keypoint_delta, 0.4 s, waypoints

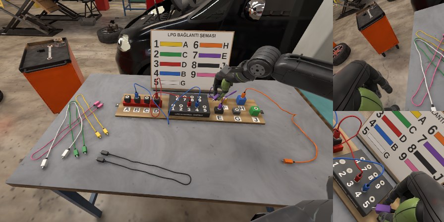R 209 395 479, -6 100 -2, -30 0 95, 2, tips 15 35 125, 17 59 126, 7 45 62, -10 43 56, -22 42 51. L -520 340 246, 15 99 8, 47 0 -88, 12, tips 15 -28 124, 15 -66 126, 6 -43 74, -10 -40 66, -21 -39 60. Base. Head -18 45. Camera 1376, 0 71 70, 100 0 0

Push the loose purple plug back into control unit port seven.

R464471538564494527566494518t502518493i501483493m500500500r500500500l500500500 L500499500503500496498500504t500500500i500500500m500500500r500500500l500500500 B500500500 E501500
